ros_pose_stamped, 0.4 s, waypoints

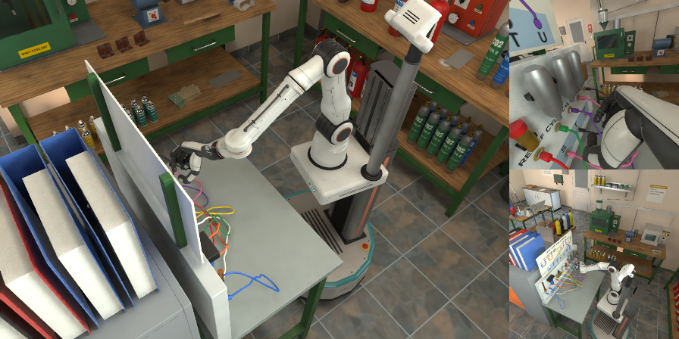R 706 -29 227, 66 15 -74, 22 -97 0, 11, tips 25 43 155, 25 90 157, 9 61 105, -14 57 94, -30 55 85. Base. Camera 831 953 1409, -26 -58 -77, -92 39 1
pose: {position: {x: 0.7063, y: -0.0291, z: 0.2272}, orientation: {x: -0.926, y: -0.106, z: -0.360, w: 0.040}}
gripper: {position: 0.0114}
thumb: {thumb_x: 0.0245, thumb_y: 0.0431, thumb_z: 0.1546}
index: {index_x: 0.0247, index_y: 0.0903, index_z: 0.1567}
middle: {middle_x: 0.0088, middle_y: 0.0614, middle_z: 0.1050}
ring: {ring_x: -0.0139, ring_y: 0.0573, ring_z: 0.0937}
little: {little_x: -0.0300, little_y: 0.0553, little_z: 0.0845}
base: {forward: 0.0000, left: 0.0000, turn_left: 0.000}

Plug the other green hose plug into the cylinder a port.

pose: {position: {x: 0.6189, y: -0.0496, z: 0.2380}, orientation: {x: -0.927, y: -0.105, z: -0.358, w: 0.041}}
gripper: {position: 0.0113}
thumb: {thumb_x: 0.0245, thumb_y: 0.0432, thumb_z: 0.1546}
index: {index_x: 0.0246, index_y: 0.0897, index_z: 0.1566}
middle: {middle_x: 0.0092, middle_y: 0.0618, middle_z: 0.1049}
ring: {ring_x: -0.0139, ring_y: 0.0575, ring_z: 0.0942}
little: {little_x: -0.0296, little_y: 0.0553, little_z: 0.0846}
base: {forward: -0.0001, left: 0.0000, turn_left: 0.000}
